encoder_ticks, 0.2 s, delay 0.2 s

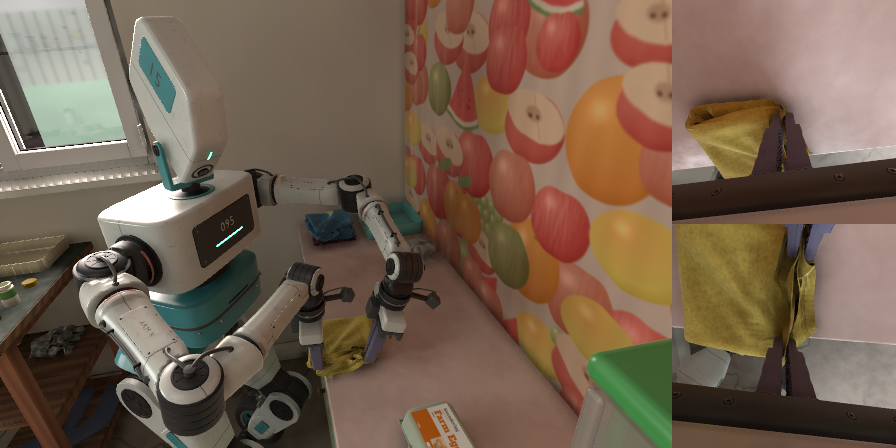R joints 77 26 -88 114 -99 84 63, 348 -24 17, -5 13 -99, 42 -90 -14, 6. L joints 91 8 -103 65 113 -87 -101, 462 25 29, -31 -4 -95, 42 -90 -10, 6. Torso joints 228. Base. Camera 694 -636 701, -37 83 -43, 93 37 -8
2928,2338,1048,3343,927,3006,2764,6,3082,2142,872,2784,3330,1056,902,6,228,0,0,2048

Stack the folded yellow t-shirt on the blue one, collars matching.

2917,2378,1067,3345,958,2987,2706,46,3082,2143,872,2784,3330,1056,902,6,228,0,0,2048
